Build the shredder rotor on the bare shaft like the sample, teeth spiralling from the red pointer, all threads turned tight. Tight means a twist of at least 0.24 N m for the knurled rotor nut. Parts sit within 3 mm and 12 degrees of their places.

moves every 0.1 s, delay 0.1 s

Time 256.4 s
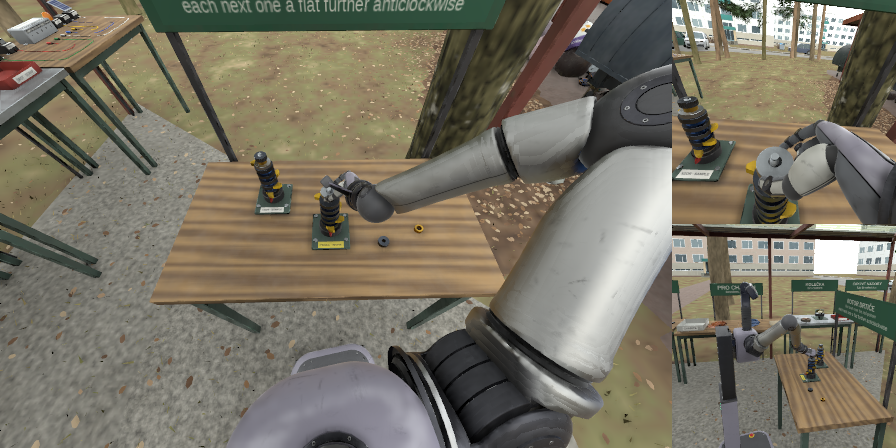C556 R494609349437573525537500593027t513512605i513565606m505538553r492536546e562527294 E489557

R499511500
R499511500t500509499i500493499
R499507499t500503500i500497500
Rt500499500i500501500
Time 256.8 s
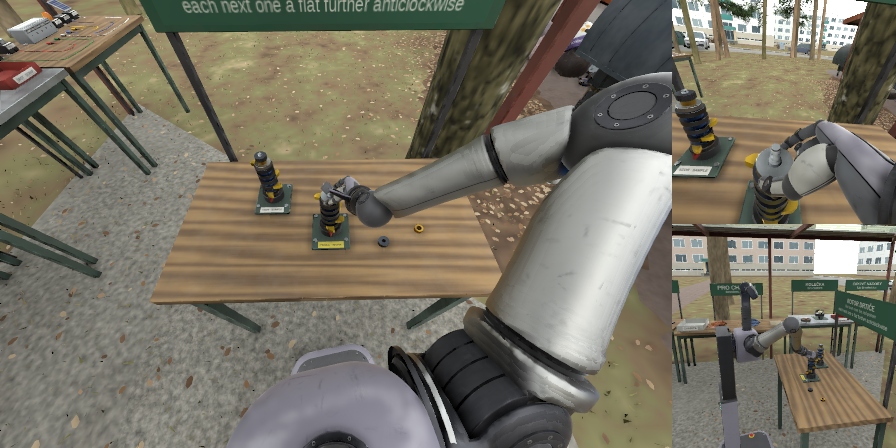C556 R494613349437573525536500593027t513512605i513566606m505538553r492536546e562530296 E489557

Rt500498500i500502500
Rt500497500i500503500
Rt500496500i500504500
Rt500491500i500510500m500499504r500499504
Rm500500505r500498506
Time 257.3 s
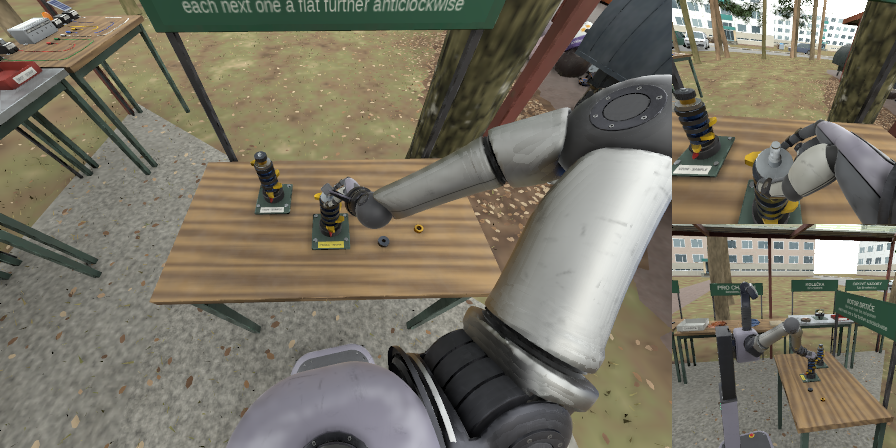C556 R494613349437573525537500593034t513508605i513570606m505538553r492536547e562530296 E489557

Rm500500505r500499507
Rm500500505
Rm500500504r500500503
Rm500499504
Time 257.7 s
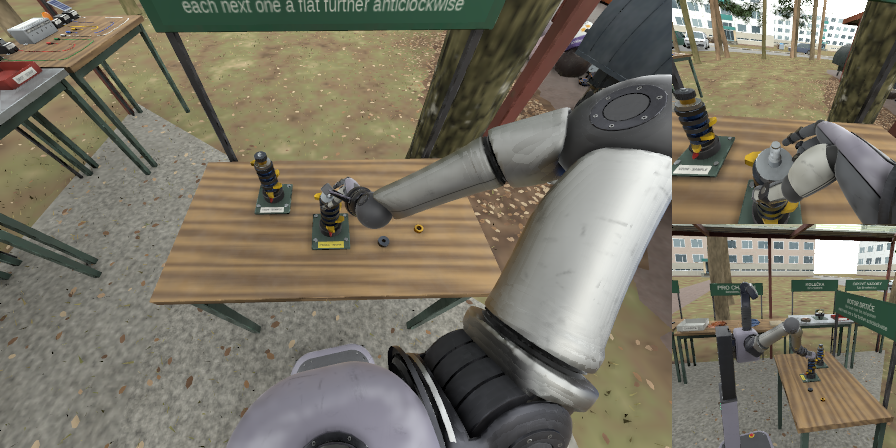C556 R494613349437573525537500593044t513501605i512578606m505537559r492534554e562530296 E489557

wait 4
R498500499
hold
hold
hold
